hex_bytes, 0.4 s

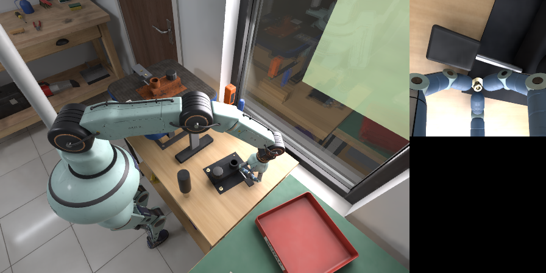R 214 909 485, -20 98 3, -37 -10 92, 16, tips 0 -17 132, 14 8 132, -14 8 132. Base. Camera 916, 0 79 61, 100 0 0

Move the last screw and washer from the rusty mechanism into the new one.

8007FA74E800800800DFF80080080080780D80E7FD80C806800800800
